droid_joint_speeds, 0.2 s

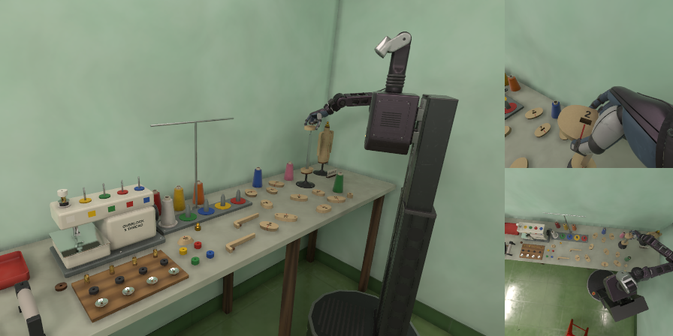R joints 68 101 -71 128 76 -39 63, 411 -315 341, 17 47 -87, 95 -31 2, 36, tips 13 7 104, 13 73 105, 5 37 53, -9 36 47, -18 35 43. Torso joints 760. Base. Camera 91 1348 625, 34 -89 -30, -93 -37 5

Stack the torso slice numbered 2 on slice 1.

[-0.02, 0.11, -0.03, 0.00, -0.51, -0.15, 0.76, 0.74, 0.000, 0.000, 0.000, 0.000, 0.000, 0.000, 0.000, 0.000, 0.000, 0.000, 0.000, 0.000, 0.000, 0.000, 0.000, -0.001, 0.000, 0.000, 0.00]
